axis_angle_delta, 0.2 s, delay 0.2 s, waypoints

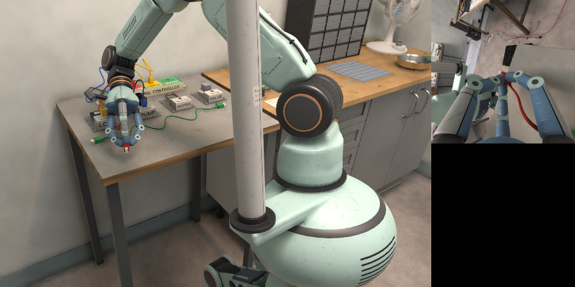R 265 314 862, -78 28 -56, 53 -19 -83, 5, tips 0 -5 145, 12 6 146, -11 5 146. Base. Camera -489 557 1317, 70 -49 -52, -56 -83 3

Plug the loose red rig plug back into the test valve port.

position: 0.4 -0.4 1.7; rotation: 0.33 0.93 0.14 0.1; gripper: 0.0; thumb: 0.0 1.1 -0.7; index: -2.0 -0.8 -1.2; middle: 1.8 -1.0 -1.2
base: 0.0 0.0 0.0
